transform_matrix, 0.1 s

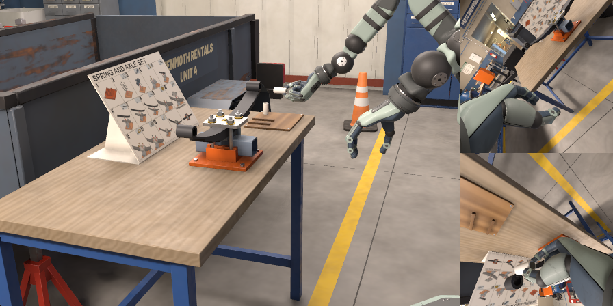R 604 -334 956, 93 -37 -5, 18 55 -82, 6, tips 14 26 104, 13 52 105, 6 38 53, -8 36 47. L 433 380 998, 0 0 -100, -97 25 0, 40, tips 37 -22 103, 17 -75 105, 6 -75 107, -11 -74 102. Base. Camera 614 1465 1388, 10 -94 -34, -100 -9 -3
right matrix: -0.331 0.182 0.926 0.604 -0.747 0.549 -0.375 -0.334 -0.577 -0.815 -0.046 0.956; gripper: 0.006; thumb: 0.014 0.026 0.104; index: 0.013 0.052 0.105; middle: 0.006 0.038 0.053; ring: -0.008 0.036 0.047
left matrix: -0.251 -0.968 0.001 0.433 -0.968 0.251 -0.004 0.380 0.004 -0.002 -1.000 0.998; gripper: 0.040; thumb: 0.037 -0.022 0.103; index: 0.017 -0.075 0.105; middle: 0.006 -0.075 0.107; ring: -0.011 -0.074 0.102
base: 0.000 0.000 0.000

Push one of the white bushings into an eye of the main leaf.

right matrix: -0.250 0.283 0.926 0.626 -0.780 0.508 -0.366 -0.324 -0.573 -0.814 0.094 0.963; gripper: 0.000; thumb: 0.014 0.037 0.101; index: 0.015 0.041 0.101; middle: 0.005 0.037 0.053
left matrix: -0.251 -0.968 0.002 0.433 -0.968 0.251 -0.004 0.380 0.004 -0.003 -1.000 0.998; index: 0.016 -0.074 0.105; middle: 0.006 -0.074 0.107; ring: -0.011 -0.075 0.103
